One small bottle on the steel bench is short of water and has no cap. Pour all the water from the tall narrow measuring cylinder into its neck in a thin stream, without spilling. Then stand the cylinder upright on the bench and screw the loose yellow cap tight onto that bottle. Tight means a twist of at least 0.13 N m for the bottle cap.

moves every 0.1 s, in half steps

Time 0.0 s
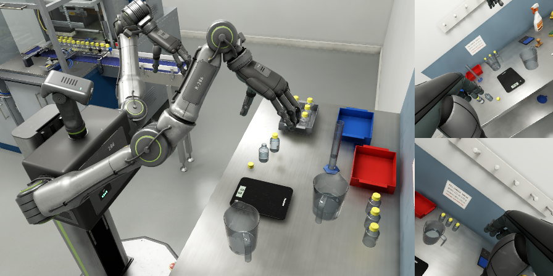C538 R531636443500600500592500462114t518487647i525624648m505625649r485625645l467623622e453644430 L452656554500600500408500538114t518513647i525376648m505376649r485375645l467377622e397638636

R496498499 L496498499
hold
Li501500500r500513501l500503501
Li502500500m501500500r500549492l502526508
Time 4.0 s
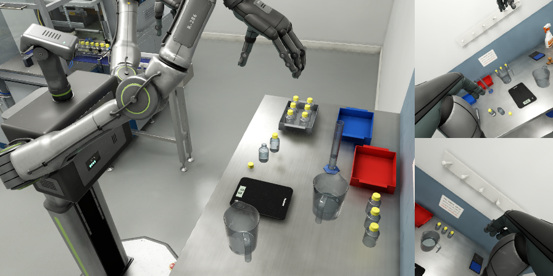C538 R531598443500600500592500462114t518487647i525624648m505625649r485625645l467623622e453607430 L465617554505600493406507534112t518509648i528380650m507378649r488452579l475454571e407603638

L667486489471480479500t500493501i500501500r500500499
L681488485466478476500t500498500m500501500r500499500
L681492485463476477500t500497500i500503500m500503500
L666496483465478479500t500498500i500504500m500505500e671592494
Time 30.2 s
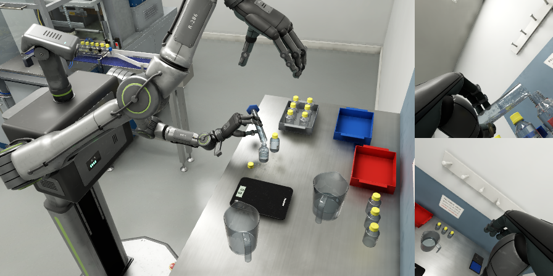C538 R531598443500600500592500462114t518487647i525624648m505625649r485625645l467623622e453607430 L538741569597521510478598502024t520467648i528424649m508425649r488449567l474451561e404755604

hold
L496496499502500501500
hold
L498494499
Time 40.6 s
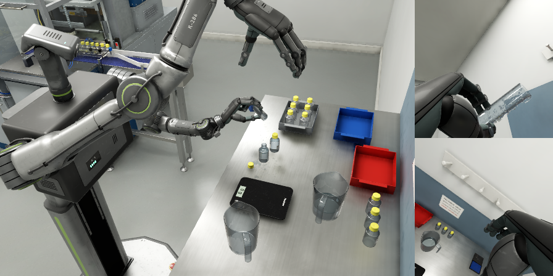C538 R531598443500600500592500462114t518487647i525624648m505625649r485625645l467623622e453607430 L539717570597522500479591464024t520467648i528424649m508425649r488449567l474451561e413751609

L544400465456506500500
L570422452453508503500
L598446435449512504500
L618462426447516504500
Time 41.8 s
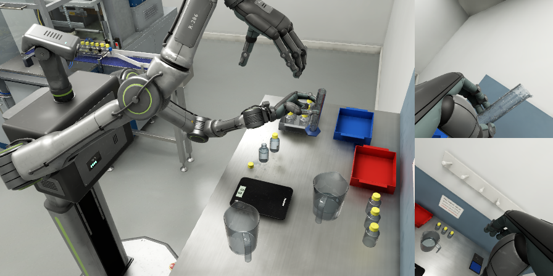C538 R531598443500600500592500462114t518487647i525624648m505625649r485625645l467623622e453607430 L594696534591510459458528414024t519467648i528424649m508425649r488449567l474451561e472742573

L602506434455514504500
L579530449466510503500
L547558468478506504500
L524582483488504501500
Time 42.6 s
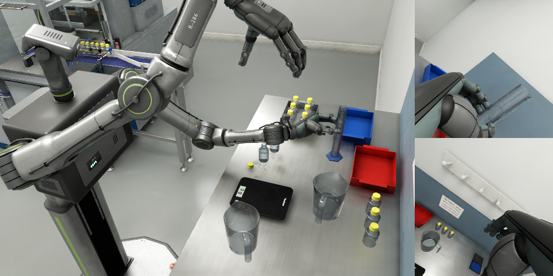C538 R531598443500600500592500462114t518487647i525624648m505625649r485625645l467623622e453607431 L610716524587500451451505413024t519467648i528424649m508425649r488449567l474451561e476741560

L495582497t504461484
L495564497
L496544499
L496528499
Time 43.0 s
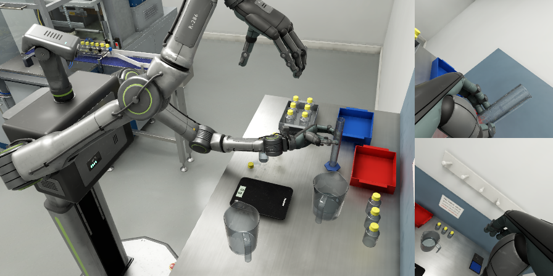C538 R531598443500600500592500462114t518487647i525624648m505625649r485625645l467623622e453607430 L610728524587501451451505413024t519467648i528424649m508425649r488449567l474451561e473744558

L496516499
hold
L496502499
hold
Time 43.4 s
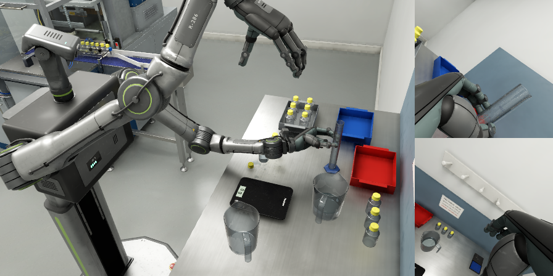C538 R531598443500600500592500462114t518487647i525624648m505625649r485625645l467623622e453607431 L610731524587501451451505413024t520467648i528424649m508425649r488449567l474451561e473745558

hold
hold
hold
hold
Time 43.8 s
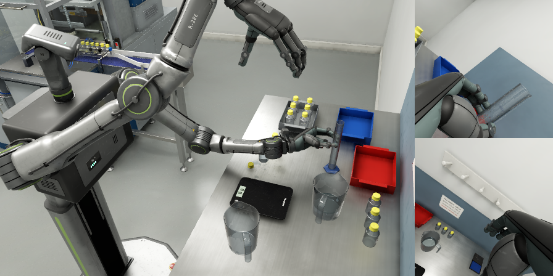C538 R531598443500600500592500462114t518487647i525624648m505625649r485625645l467623622e453607431 L610731524587501451451505413024t520466648i528424649m508425649r488449567l474451561e473745558

hold
hold
hold
hold
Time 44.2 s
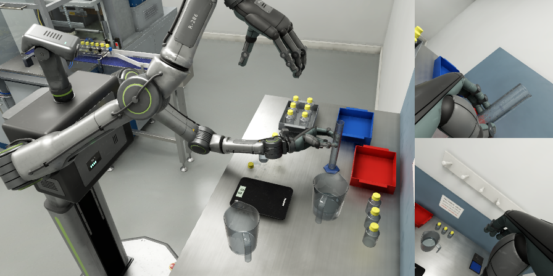C538 R531598443500600500592500462114t518487647i525624648m505625649r485625645l467623622e453607431 L610731524587501451451505413024t520466648i528424649m508425649r488449567l474451561e473745558

hold
hold
hold
hold
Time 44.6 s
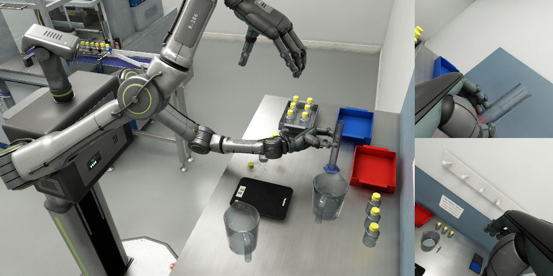C538 R531598443500600500592500462114t518487647i525624648m505625649r485625645l467623622e453607431 L610731524587501451451505413024t520466648i528424649m508425649r488449567l474451561e473745558

hold
hold
hold
hold
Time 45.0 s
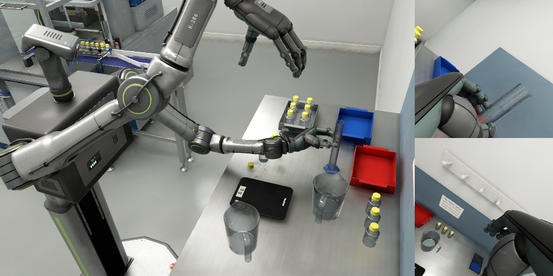C538 R531598443500600500592500462114t518487647i525624648m505625649r485625645l467623622e453607431 L610731524587501451451505413024t520466648i528424649m508425649r488449567l474451561e473745558

hold
hold
Lt502476493i498511497m499512496
Lt500496499i500502499m500502499
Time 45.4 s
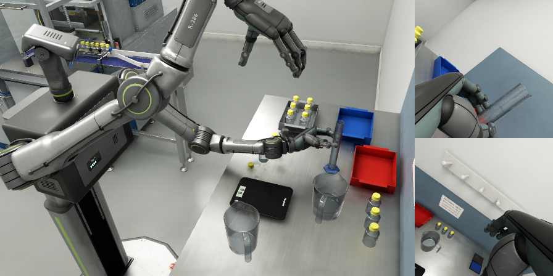C538 R531598443500600500592500462114t518487647i525624648m505625649r485625645l467623622e453607431 L610731524587501451451505413025t520467648i528424649m508425649r488449567l474451561e473745558

Lt500501500i500499500m500499500
hold
Li500499500
Lt500500499m500499500
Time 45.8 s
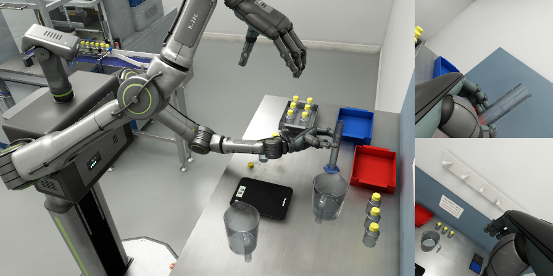C538 R531598443500600500592500462114t518487647i525624648m505625649r485625645l467623622e453607431 L610731524587501451451505413029t520469648i528422649m508423649r488449567l474451561e473745558

Lt500503500i500496500m500496500
Lt498507499i500493500m500491499r500500503l501502503
Lt498508500i500491500m499490500r500503507l501502506
Lt498505500m499494500r500502504l501502506
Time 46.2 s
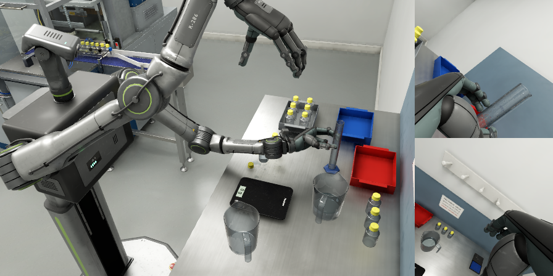C538 R531598443500600500592500462114t518487647i525624648m505625649r485625645l467623622e453607431 L610731524587501451451505413043t519475648i529414649m508414649r488450570l475452564e472745558

Lt499501500i500498500r500502506l500501502
L498496499r500501506l500500502
L496494501m500499500l500500502
L490488503l501501503
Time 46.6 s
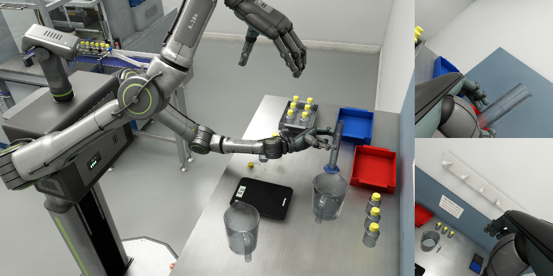C538 R531598443500600500592500462114t518487647i525624648m505625649r485625645l467623622e453607431 L610731524587501451451505413046t518477648i529412649m507412649r488452578l474453568e473745558

L481478507t500502500i500497500m500497500l500500502
L469464515m500498500l500500502
L456448522t500503500m500498500
L444434530t500503500i500497500m500498500
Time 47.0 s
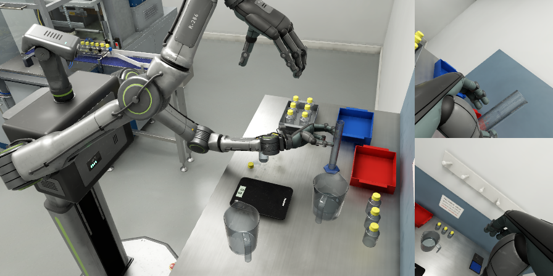C538 R531598443500600500592500462114t518487647i525624648m505625649r485625645l467623622e453607431 L606727526587501451451505413051t518478648i529410649m507409649r488452578l474454570e470746561

L435426535500502500500t500503500m500498500
L431420536t500504500i500497500m500497500
L434424533t500502500
L447438527t500502500i500498500m500498500
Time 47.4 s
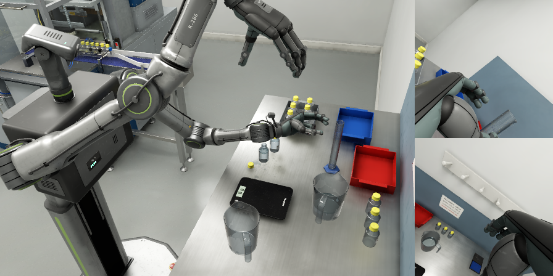C538 R531598443500600500592500462114t518487647i525624648m505625649r485625645l467623622e453607431 L596715532587501451451505413058t518482648i529406649m507406649r488452578l474454571e466747571

L463456516
L479476508m500499500
L490488503
hold
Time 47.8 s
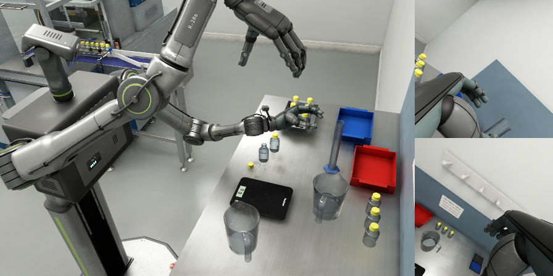C538 R531598443500600500592500462114t518487647i525624648m505625649r485625645l467623622e453607430 L592710534587501450450505413060t518483648i529405649m507405649r488452578l474454571e465747575

hold
hold
L496496499
hold
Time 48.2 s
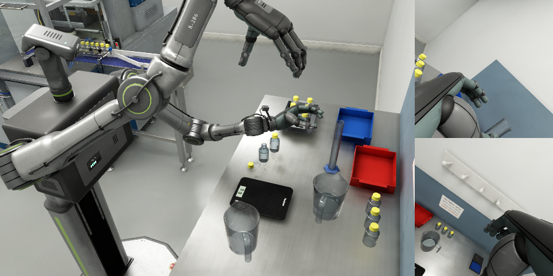C538 R531598443500600500592500462114t518487647i525624648m505625649r485625645l467623622e453607430 L592710534587501450450505413060t518483648i529405649m507405649r488452578l474454571e465747576

hold
Lt500501501i500499501
Lt500507501i499492502m500496500r500501505l501500501
Lt500516501i498482501m499487501r499501524l502503513
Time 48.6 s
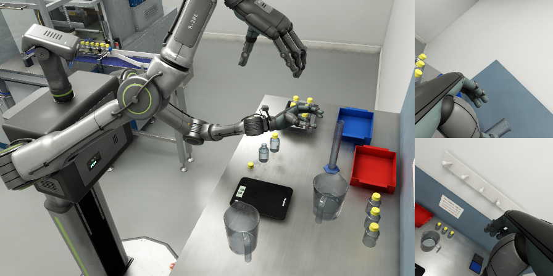C538 R531598443500600500592500462114t518487647i525624648m505625649r485625645l467623622e453607430 L592710534587501450450505413065t518486649i528402650m507404649r488452580l475454571e465747576

Lt500523500i497480500m498478501r496474556l499492543
Lt500522498i497484498m498477499r496438559l492456555
Li498490498m498484499r498426534l489424533
Li500494498m499493499r501457508l492440507
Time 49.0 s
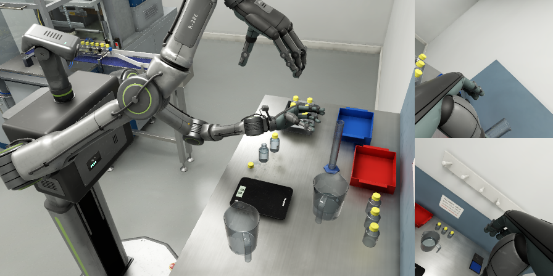C538 R531598443500600500592500462114t518487647i525624648m505625649r485625645l467623622e453607430 L592710534587501450450505413114t518512647i525379649m505377649r484395647l467409631e465747576

Li500497499r501481498l500473495
Lr500492499l502491496
Ll501494497
hold
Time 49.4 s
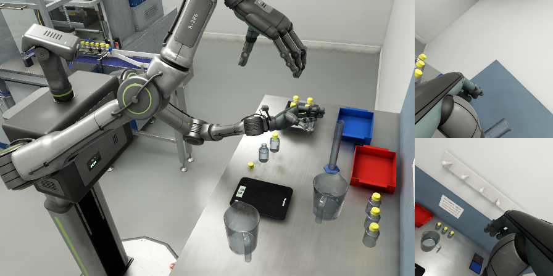C538 R531598443500600500592500462114t518487647i525624648m505625649r485625645l467623622e453607430 L592710534587501450450505413114t518513647i525379649m505376649r485375645l467379624e465747576

hold
hold
hold
hold
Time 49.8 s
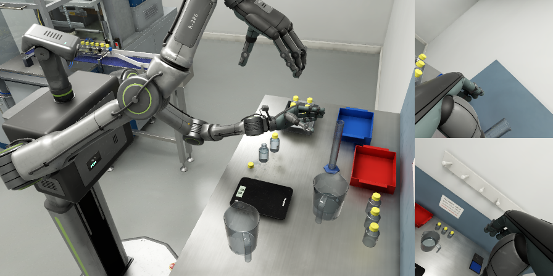C538 R531598443500600500592500462114t518487647i525624648m505625649r485625645l467623622e453607430 L592710534587501450450505413114t518513647i525379649m505376649r485375645l466377622e465747576

L498498501505500503500t500498501i500498500m500502500r500502500l500501501
L500502500508500508500
L502508501519502516500
L504516499527506524500t500498501i500502500m500501500l500501501
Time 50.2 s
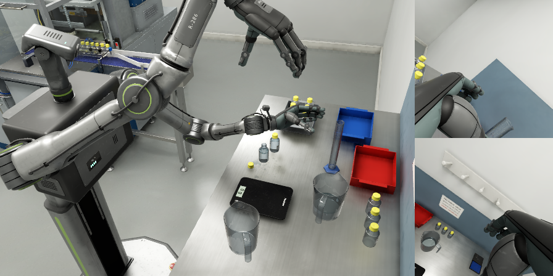C538 R531598443500600500592500462114t518487647i525624648m505625649r485625645l467623622e453607430 L592711534587506450450507414114t518511647i525378649m505377649r485377645l467379624e465746576

L501522498538512533500t500498501r500503499
L496528495546518539500t500491502i500505501m500502500r500505499l500503501
L489530491551524542500t500498500i500503500m500503500r500501500l500501501
L481530484553530541500t500498500i500503500m500505500r500502500l500499500
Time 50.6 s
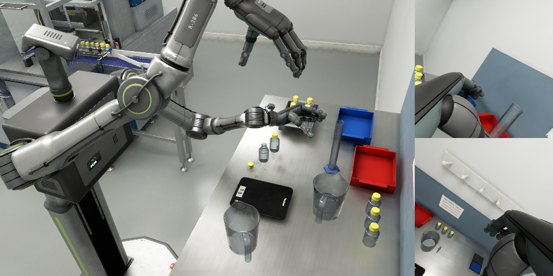C538 R531598443500600500592500462114t518487647i525624648m505625649r485625645l467623622e453607430 L592717534578535449441515421106t518506649i525383650m505379649r485380644l467382625e469742581

L474528480552536537500i500502500m500505500r500504500
L467526478551540536500t500498500i500503500m500505500r500505500l500502501
L460524476551544534500t500495500i500503500m500504500r500505500l500504502
L454520477548546530500t500497501i500502500m500501500r500505500l500506503
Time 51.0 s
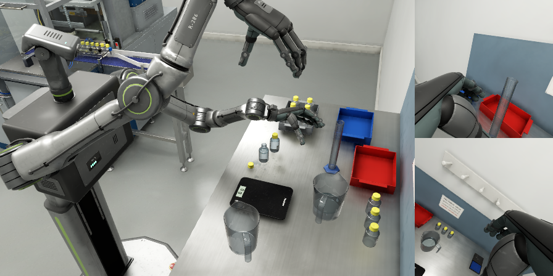C538 R531598443500600500592500462114t518487647i525624648m505625649r485625645l467623622e453607430 L587724531557564449423521440100t518504648i525387649m505386649r485385645l467384626e473736586

L448516477547550528500t500506500m500501500r500501500l500501501
L443514481546552525500t500504499i500503500m500504500r500503500l500502501
L438510480544556523500t500499499i500504500m500505500r500504500l500503501
L435506483541558520500t500493499i500504500m500505500r500505500l500504502
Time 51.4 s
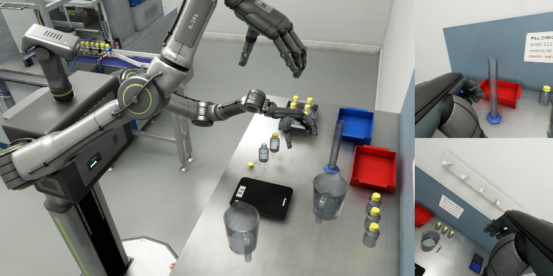C538 R531598443500600500592500462114t518487647i525624648m505625649r485625645l467623622e453607430 L577728528532584456407521471097t518505649i525390649m505390649r485390644l467388628e475731590

L434504485540560518500t500491499i500504500m500505500r500504500
L431504490538562516500t500490500i500504500m500505500r500504500l500504501
L429508493537564513500t500495500i500504500m500504500r500504500l500503501
L431510496534564511500t500495500i500504500m500504500r500504500l500502500
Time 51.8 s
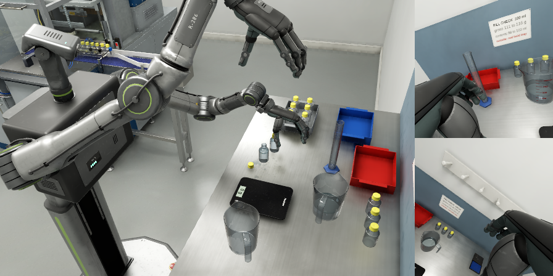C538 R531598443500600500592500462114t518487647i525624648m505625649r485625645l467623622e453607430 L565730526511594469401514508081t518494648i525395649m505396649r486395644l468396631e478726594

L432514500530566510500t500496500i500504500m500503500r500503500l500500499
L433514504527568509500t500492500i500503500r500504500l500501499
L434514508524568506500t501480499i500510500m500506500l499499499
L432514510522570504500t500499500i500502500m500503500l499495498
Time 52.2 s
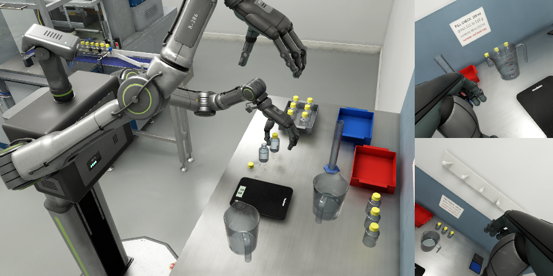C538 R531598443500600500592500462114t518487647i525624648m505625649r485625645l467623622e453607430 L554733527497599484411505546065t518483648i525401649m505400649r486400644l469402632e478723598

L433510512519570503500t499502500i500502500m500504500r500503500l499495498
L435508512517570502500t499503500i500502500r500502500l499492498
L437504513512572499500t500499500i501500500m499500500r500504500l499497498
L437500513510572497500t500492500i500503500m500501500r499505500l499502498
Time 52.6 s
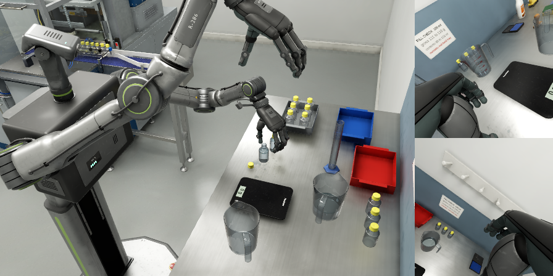C538 R531598443500600500592500462114t518487647i525624648m505625649r485625645l467623622e453607430 L543734530493600497436498577062t518484648i525404649m505403649r486403644l468397631e477721602

L440496515505572496500t500499500i500502500m500502500r499501500l499499499
L440494515503572497500t500498500i500505500m500505500r500502500l500498500
L442492516501570496500t500499500i500504500m500505500r500504500l500502500
L446494513498568494500t500497500i500504500m500505500r500505500l500507500
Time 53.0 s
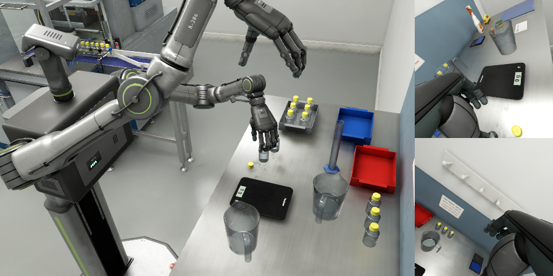C538 R531598443500600500592500462114t518487647i525624648m505625649r485625645l467623622e453607430 L534734533495600502473497596054t518480648i525409649m505408649r485407645l467399630e476718606

L454506513496560493500t500495499i500504499m500501499r500504500l500509500
L463522510495550495500t501488498i500507499m500503499l500507500
L473548507495534497500t500499500i500501500m500502500l500501500
L482568503496520499500t500500501i500501500m500501500r500501500l500501500
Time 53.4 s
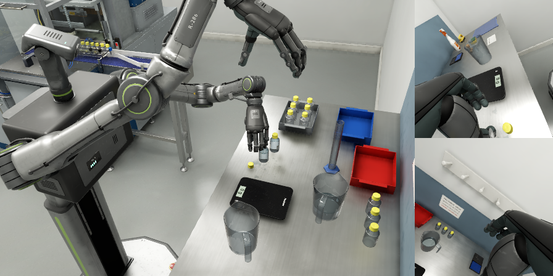C538 R531598443500600500592500462114t518487647i525624648m505625649r485625645l467623622e453607430 L527737535500600501503499600041t519472647i525414649m505411648r485411645l467408630e474719607

L490576501t499505501i500498500m500501500l500502500
L494574500500504500500i500499500m500501500l500502500
L496558499
L496542499
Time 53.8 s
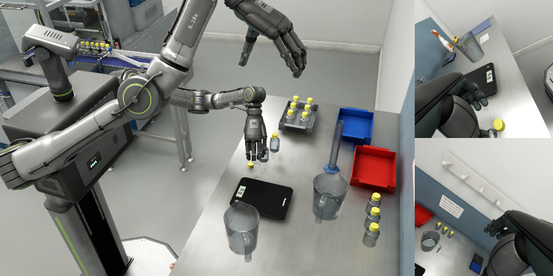C538 R531598443500600500592500462114t518487647i525624648m505625649r485625645l467623622e453607430 L526749535499600500508500600046t518476648i525413649m505412649r485411645l467409630e470726605

hold
L498508499
hold
hold
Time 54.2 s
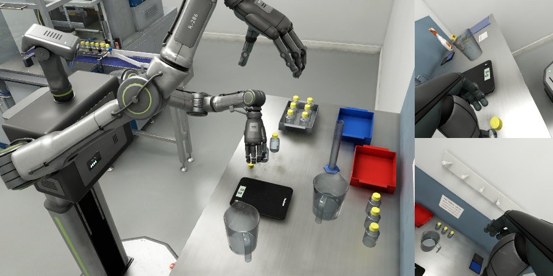C538 R531598443500600500592500462114t518487647i525624648m505625649r485625645l467623622e453607430 L526752535500600500508500600046t518476648i525413649m505412649r485411645l467409630e468728604

hold
hold
hold
hold
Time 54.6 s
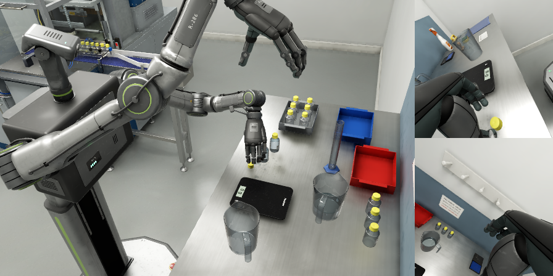C538 R531598443500600500592500462114t518487647i525624648m505625649r485625645l467623622e453607430 L526752535500600500508500600046t518476648i525413649m505412649r485411645l467409630e468728604

hold
hold
hold
hold
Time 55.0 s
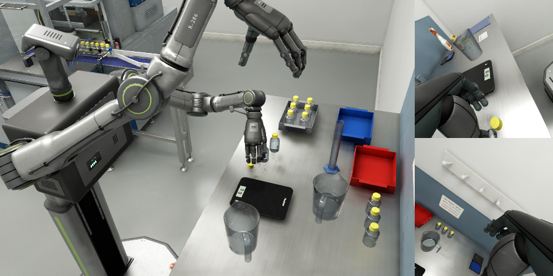C538 R531598443500600500592500462114t518487647i525624648m505625649r485625645l467623622e453607430 L526752535500600500508500600046t518476648i525413649m505412649r485411645l467409630e468728604

hold
hold
hold
hold
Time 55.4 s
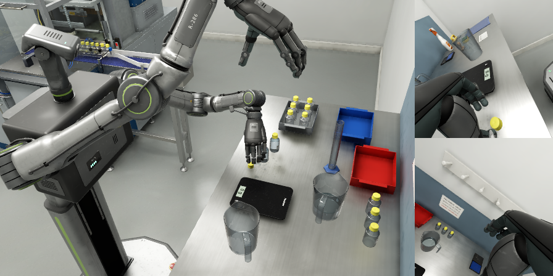C538 R531598443500600500592500462114t518487647i525624648m505625649r485625645l467623622e453607430 L526752535500600500508500600046t518476648i525413649m505412649r485411645l467409630e468728604

hold
hold
hold
hold
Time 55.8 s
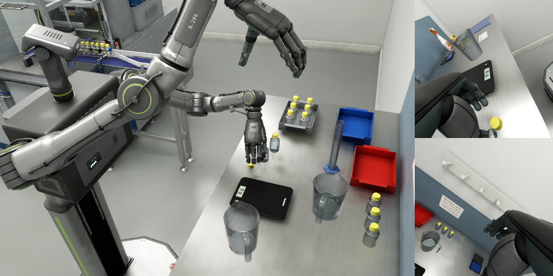C538 R531598443500600500592500462114t518487647i525624648m505625649r485625645l467623622e453607430 L526752535500600500508500600046t518476648i525413649m505412649r485411645l467409630e468728604

hold
hold
hold
hold
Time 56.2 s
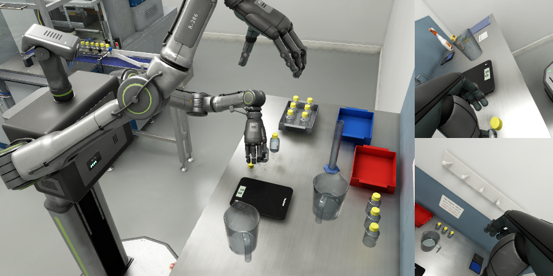C538 R531598443500600500592500462114t518487647i525624648m505625649r485625645l467623622e453607430 L526752535500600500508500600046t518476648i525413649m505412649r485411645l467409630e468728604

hold
hold
hold
hold
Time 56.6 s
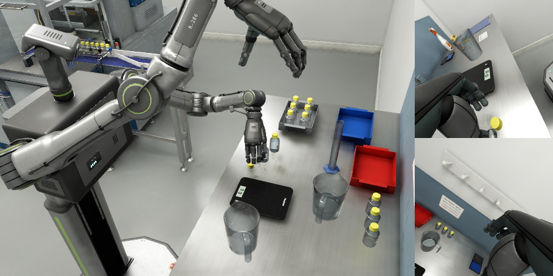C538 R531598443500600500592500462114t518487647i525624648m505625649r485625645l467623622e453607430 L526752535500600500508500600046t518476648i525413649m505412649r485411645l467409630e468728604

hold
hold
hold
hold
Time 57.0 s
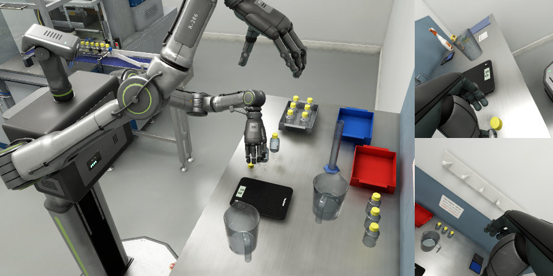C538 R531598443500600500592500462114t518487647i525624648m505625649r485625645l467623622e453607430 L526752535500600500508500600046t518476648i525413649m505412649r485411645l467409630e468728604

L498506499t500499500r500501500l500501500
L498516499t500496500i500501500r500503500l500502500
L496532499t500499500r500501500l500501500
L496544501t500498500i500503500m500504500r500503500l500503500
